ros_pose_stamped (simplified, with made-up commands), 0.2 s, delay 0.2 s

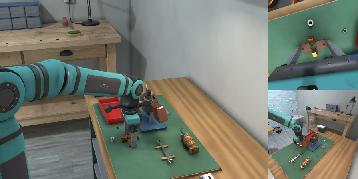R 447 324 25, 0 0 -100, -3 100 0, 91. Camera 218 -686 728, 21 88 -43, 97 -24 -1
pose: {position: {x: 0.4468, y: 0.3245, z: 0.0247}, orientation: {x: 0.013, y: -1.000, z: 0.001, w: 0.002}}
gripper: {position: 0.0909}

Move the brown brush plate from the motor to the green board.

pose: {position: {x: 0.4468, y: 0.3246, z: 0.0244}, orientation: {x: 0.013, y: -1.000, z: 0.000, w: 0.001}}
gripper: {position: 0.1038}
